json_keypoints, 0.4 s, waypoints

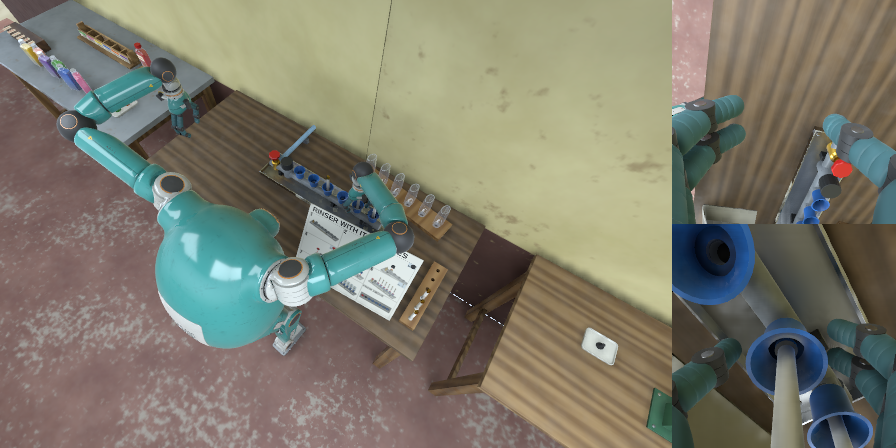R 503 -160 81, 1 1 -100, 87 -49 1, 61, tips 0 -40 145, 12 38 146, -12 38 147. L 297 471 314, 0 0 -100, 97 24 0, 56, tips 0 37 145, 12 -36 147, -12 -36 147. Base. Camera -142 -476 1219, 41 26 -88, 58 -81 3
{"right": {"points": [501.6, -161.0, 201.4, 468.1, -139.7, 81.2, 538.4, -179.5, 81.7], "thumb": [0.0, -39.5, 145.3], "index": [11.5, 38.2, 146.5], "middle": [-11.5, 38.5, 146.8]}, "left": {"points": [296.2, 471.2, 433.8, 333.5, 480.2, 313.9, 259.6, 462.2, 313.7], "thumb": [0.0, 37.1, 145.3], "index": [11.5, -36.0, 146.5], "middle": [-11.5, -35.9, 146.5]}, "base": [0.0, 0.0, 0.000]}

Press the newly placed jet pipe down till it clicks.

{"right": {"points": [501.5, -162.2, 215.0, 466.2, -141.8, 95.0, 536.8, -181.8, 94.9], "thumb": [0.0, -39.8, 145.3], "index": [11.5, 38.0, 146.5], "middle": [-11.5, 38.3, 146.8]}, "left": {"points": [298.0, 470.4, 434.8, 335.5, 479.4, 315.0, 261.5, 461.4, 314.7], "thumb": [0.0, 37.4, 145.4], "index": [11.5, -36.1, 146.5], "middle": [-11.5, -36.0, 146.5]}}
